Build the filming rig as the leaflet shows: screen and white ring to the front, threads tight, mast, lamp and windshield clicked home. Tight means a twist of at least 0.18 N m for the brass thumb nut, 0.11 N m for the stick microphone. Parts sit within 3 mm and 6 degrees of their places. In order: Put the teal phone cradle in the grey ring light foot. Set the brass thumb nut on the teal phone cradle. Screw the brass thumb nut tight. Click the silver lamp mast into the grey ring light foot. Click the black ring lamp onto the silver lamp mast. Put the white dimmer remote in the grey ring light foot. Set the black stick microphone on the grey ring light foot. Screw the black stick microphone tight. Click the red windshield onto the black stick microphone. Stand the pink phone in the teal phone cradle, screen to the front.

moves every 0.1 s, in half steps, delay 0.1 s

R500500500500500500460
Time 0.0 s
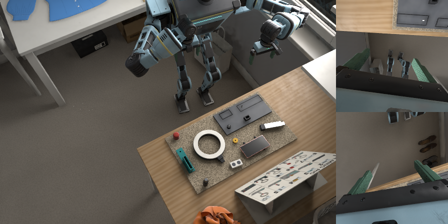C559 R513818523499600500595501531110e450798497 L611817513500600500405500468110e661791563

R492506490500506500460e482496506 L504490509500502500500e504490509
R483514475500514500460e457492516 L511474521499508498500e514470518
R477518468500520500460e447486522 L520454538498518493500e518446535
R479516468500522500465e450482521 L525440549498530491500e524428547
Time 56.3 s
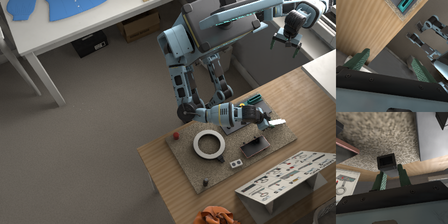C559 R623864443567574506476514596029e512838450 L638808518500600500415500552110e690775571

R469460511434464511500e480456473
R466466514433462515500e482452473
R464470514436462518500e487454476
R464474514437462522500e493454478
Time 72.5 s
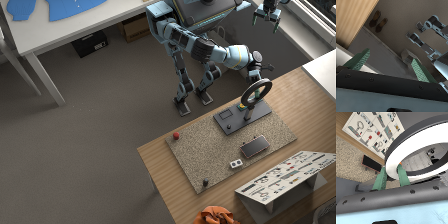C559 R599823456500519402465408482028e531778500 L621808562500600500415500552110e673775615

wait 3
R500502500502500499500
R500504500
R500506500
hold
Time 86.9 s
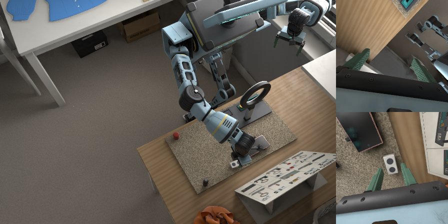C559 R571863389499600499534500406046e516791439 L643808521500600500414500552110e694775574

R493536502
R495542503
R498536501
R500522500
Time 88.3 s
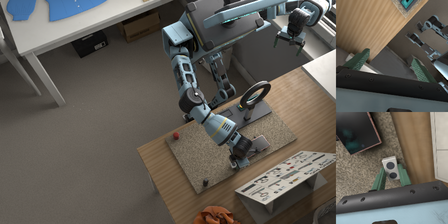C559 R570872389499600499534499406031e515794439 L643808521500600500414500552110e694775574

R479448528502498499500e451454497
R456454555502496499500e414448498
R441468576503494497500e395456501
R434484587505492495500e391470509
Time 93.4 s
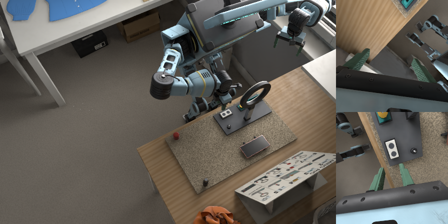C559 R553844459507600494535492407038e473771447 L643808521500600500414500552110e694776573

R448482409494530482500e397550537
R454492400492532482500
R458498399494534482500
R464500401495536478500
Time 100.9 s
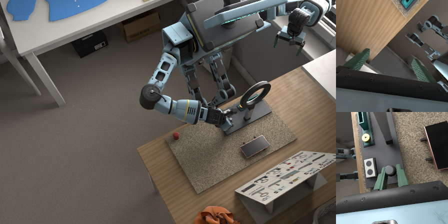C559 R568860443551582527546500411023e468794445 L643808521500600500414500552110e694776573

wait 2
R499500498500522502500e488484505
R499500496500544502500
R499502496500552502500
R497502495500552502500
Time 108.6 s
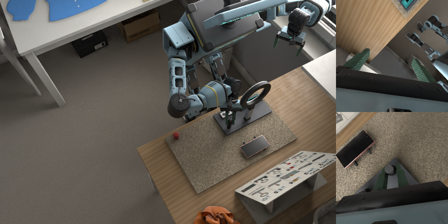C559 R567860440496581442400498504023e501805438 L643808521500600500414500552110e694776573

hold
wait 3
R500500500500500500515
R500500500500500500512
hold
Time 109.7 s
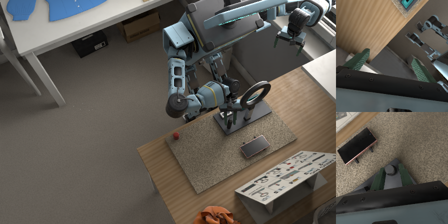C559 R567860440511581443402498479035e493803439 L643809521500600500414500552110e694776573

R503500503500398500500
R505500505500404498500e392474532
R505500505500418498500
R503498505500428500500e443470523
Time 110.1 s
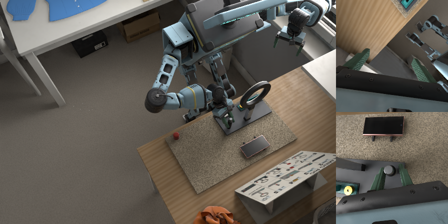C559 R568860441545582464439498421035e470798444 L643809521500600500414500552110e694776573

R501500504502432500500
R501500502502438500500
R501500502500444500500e486476507
R500500502500448500500
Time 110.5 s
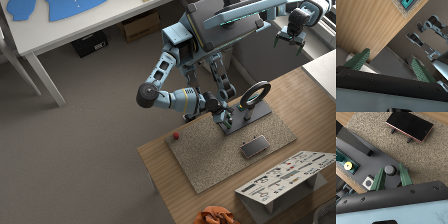C559 R568860442556582489482499402035e464792447 L643808521500600500414500552110e694776573

R500498500500448500500
R500500502500448500500
R499500504500446500500e507522496
R501500504500442500500e512542493
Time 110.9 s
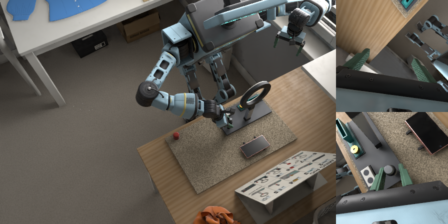C559 R568860442556582512521499402035e465792447 L643808521500600500414500552110e694776573

R499500504500442500500e521548491
R499500504500436500500e529552489
R497502503500418500500e554560482
R497502505502410500465
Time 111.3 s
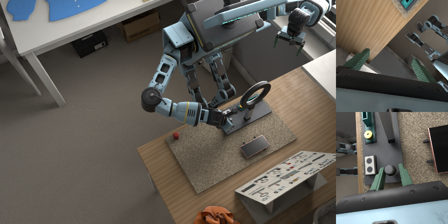C559 R568860443542582538567500426035e472804444 L643808521500600500414500552110e694776573

R499500504502442500500
R500498500500480500500
hold
R500500500498508500500
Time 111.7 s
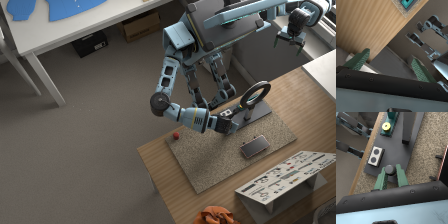C559 R568860443530582549584501446023e479806442 L643808521500600500414500552110e694776573

R502500499498544501500
R503500497498582501500e433482523
R503500495498586500500e437462522
R503500497500570500500e459454515
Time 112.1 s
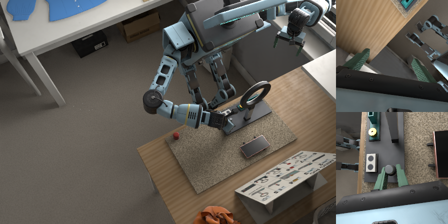C559 R568860443550582529550500413023e468802446 L643808521500600500414500552110e694776573

R501500496500562500500
R501500496500558500500
R501500496500556500500
R501502496500556500500e493486502
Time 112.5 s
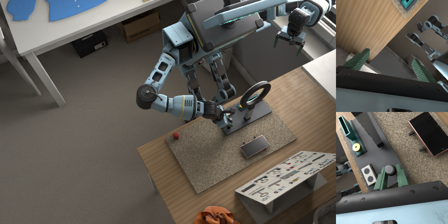C559 R568860442557582503507500400023e462798448 L643808521500600500414500552110e694776573

R501502496500554500500
R499502496500554500500
R499502496500558500500
R499502496500564500500e532516485
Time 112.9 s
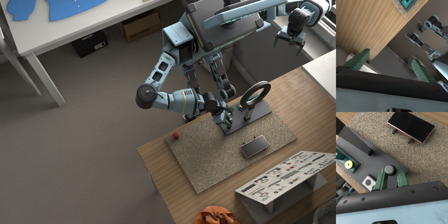C559 R568860441553582479465499407023e464798447 L643808521500600500414500552110e694776573

R499502496500568500500
R497502495500572500500
R497502495500584500500e584520469
R495502495500594500500
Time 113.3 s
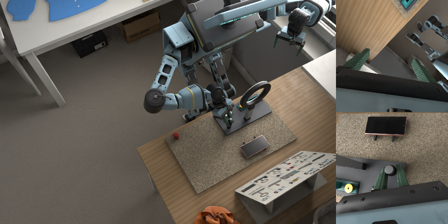C559 R568860441533582453420498440023e478802442 L643808521500600500414500552110e694776573

R495504495500604500500
R493504496500604500500e618534487
R495504497500566500500e573520497
hold
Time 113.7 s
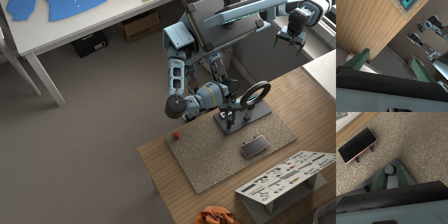C559 R567860440497581442400498503023e499808439 L643808521500600500414500552110e694776573

R499502498
R499502498500500500500
R499502498500502500515
R499502498500500500512
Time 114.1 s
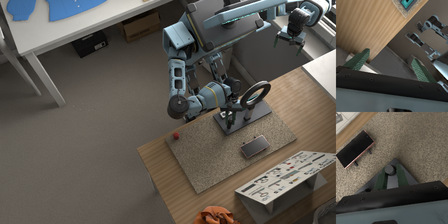C559 R567860440496581441400499505027e500809439 L643808521500600500414500552110e694776573

hold
R498502501500500500500
R500502500500492500500
R502500499500452500500
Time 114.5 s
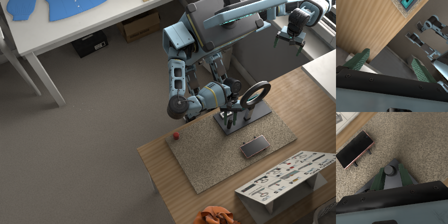C559 R567860440498581441400499502035e499809439 L643808521500600500414500552110e694776573

R506500501500410500500e399470509
R503500503500396500500
R503498505500400500500
R505498505500410500500e404472530
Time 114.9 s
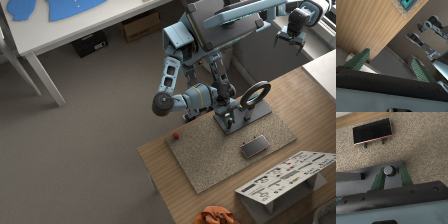C559 R567860440535582454423498437035e476803443 L643808521500600500414500552110e694776573

R505498503500422500500e432464525
R503500503502430500500
R501500504502434500500
R501498504502438499500e479476511
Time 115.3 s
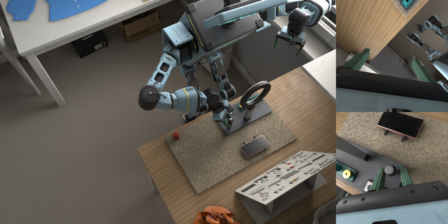C559 R568860441553582481467499405035e464797447 L643808521500600500414500552110e694776573

R501498502500442498500
R500500500500446500500
R500502502500446502500
R501500504500444500500
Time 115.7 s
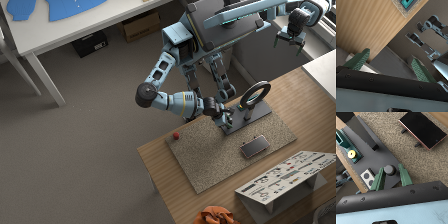C559 R568860442557582505509500400035e464794447 L643808521500600500414500552110e694776573

R501500504500442500500e516522492
R499498504500440500500e521538491
R497500503500436500500e532546487
R497502503500420500500e549558483
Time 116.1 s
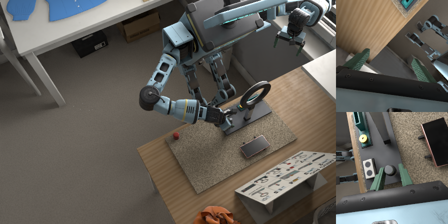C559 R568860442548582530552500415035e468801445 L643808521500600500414500552110e694776573

R497502505502408500465
R497500503502436500500
R500500502500476500500
hold
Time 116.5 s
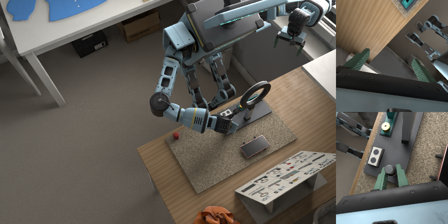C559 R568860443530582549584501446023e479807442 L643808521500600500414500552110e694776573

R500500500500504500500
R502500499498540501500
R503500497498580501500e428484524
R503500497500588500500e435464523
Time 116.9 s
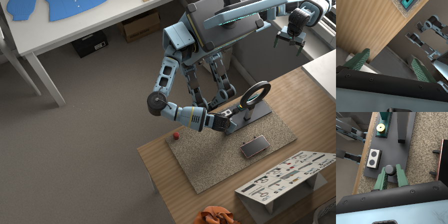C559 R568860443544582537564500423023e471805445 L643808521500600500414500552110e694776573

R503500497500574500500e453454517
R501500496500564500500
R501500496500560500500
R501500496500558500500e486488507
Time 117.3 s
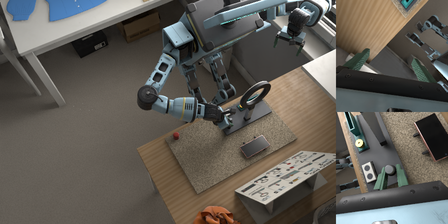C559 R568860442557582510517500401022e463799448 L643808521500600500414500552110e694776573

R501502496500556500500e498486501
R499502496500554500500
R499502496500554500500
R499502496500558500500
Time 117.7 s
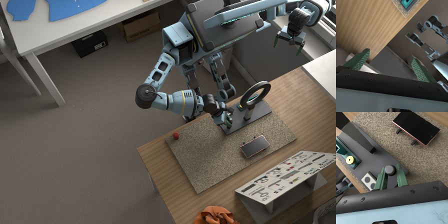C559 R568860441556582485475499403022e463798448 L643808521500600500414500552110e694776573

R499502496500564500500e530514485
R499502496500566500500
R497502495500572500500
R497502495500584500500e581526470
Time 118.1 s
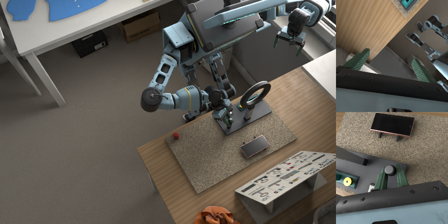C559 R568860441541582459431499427023e472802444 L643808521500600500414500552110e694776573

R495502495500594500500
R493504494500604500500e621528476
R493504496500604500500e619528485
R494502499500566500500
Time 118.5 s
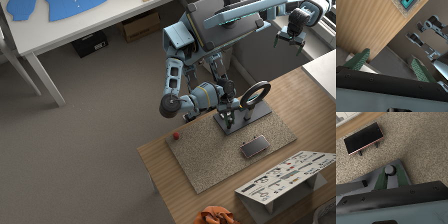C559 R567860440502581442400498494022e497808439 L643809521500600500414500552110e694776573

R496502499500524500500
R498502500500504500500
hold
R498502500500500500514
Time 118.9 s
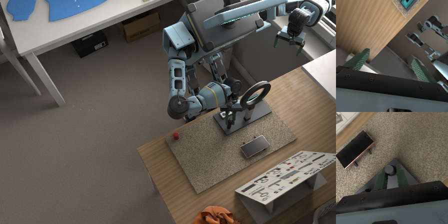C559 R567860440496581441400499505023e500809439 L643808521500600500414500552110e694776573

R498502500500500500513
hold
hold
R500502500500492500500
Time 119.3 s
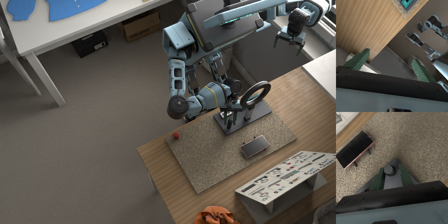C559 R566860440496581441400499505036e500809439 L643808521500600500414500552110e694776573

R502502499500452500500
R504500499500410500500
R506498501500396500500e380464519
R505496503500398500500
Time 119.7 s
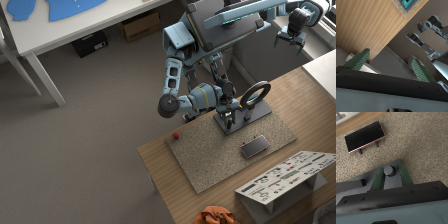C559 R567861440526582449412498452036e482805441 L643808521500600500414500552110e694776573

R505496505500410500500
R503498505500422498500e427468528
R503500503502430499500
R501498502502434500500
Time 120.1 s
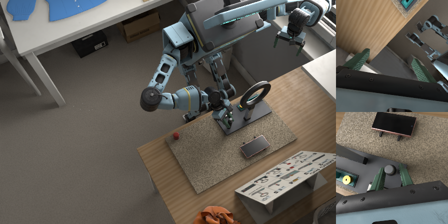C559 R568860441551582474456499410036e466798447 L643808521500600500414500552110e694776573

R501500504500438500500
R501498502500444500500e491478504
R501500502500446500500
R500500502500444500500
